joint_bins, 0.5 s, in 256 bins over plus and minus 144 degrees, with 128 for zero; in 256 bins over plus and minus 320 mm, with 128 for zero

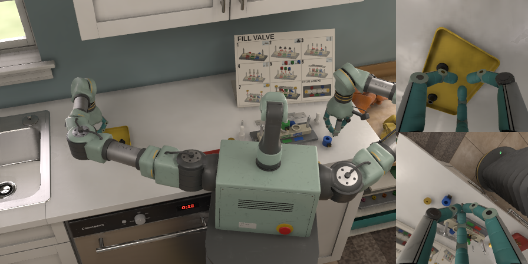R joints 112 53 -100 120 -110 110 93, 411 -249 139, 0 0 -100, -45 89 0, 3, tips 0 -9 146, 9 5 146, -8 4 146. L joints 82 80 -83 69 -126 109 32, 402 656 28, -1 0 -100, 22 98 0, 20, tips 0 18 133, 15 -9 133, -16 -9 132. Torso joints 370. Base. Camera -871 69 1312, 72 10 -69, 12 -99 -2

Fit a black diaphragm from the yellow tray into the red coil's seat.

128 128 128 128 128 128 128 0 128 128 128 128 128 128 128 128 128 126 128 128 128 130 125 130 36 128 128 128 128 128 128 128 128 128 128 128 128 128
